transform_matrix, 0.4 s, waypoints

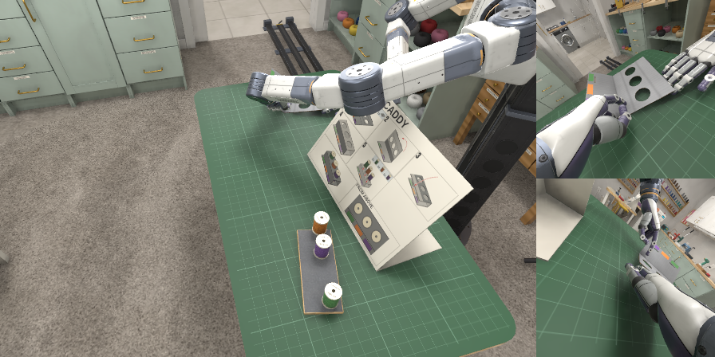R 394 89 755, 16 5 -98, 93 34 17, 30, tips 56 104 74, 27 144 97, 4 154 102, -17 145 98, -40 122 85. L 589 211 805, -30 -8 -95, -31 95 2, 0, tips 33 -78 94, 29 -109 121, 5 -40 64, -10 -38 59, -22 -38 55. Base. Camera 291 1112 1593, 24 -60 -76, -93 -37 0
right matrix: -0.342 0.925 0.165 0.394 0.940 0.338 0.052 0.089 -0.008 0.173 -0.985 0.755; gripper: 0.030; thumb: 0.056 0.104 0.074; index: 0.027 0.144 0.097; middle: 0.004 0.154 0.102; ring: -0.017 0.145 0.098; little: -0.040 0.122 0.085
left matrix: -0.903 -0.310 -0.298 0.589 -0.300 0.951 -0.081 0.211 0.309 0.016 -0.951 0.805; gripper: 0.000; thumb: 0.033 -0.078 0.094; index: 0.029 -0.109 0.121; middle: 0.005 -0.040 0.064; ring: -0.010 -0.038 0.059; little: -0.022 -0.038 0.055
base: 0.000 0.000 0.000

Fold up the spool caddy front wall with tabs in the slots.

right matrix: -0.343 0.925 0.166 0.393 0.939 0.339 0.053 0.089 -0.007 0.174 -0.985 0.755
left matrix: -0.898 -0.310 -0.314 0.583 -0.298 0.951 -0.087 0.209 0.325 0.015 -0.946 0.798; thumb: 0.033 -0.078 0.095
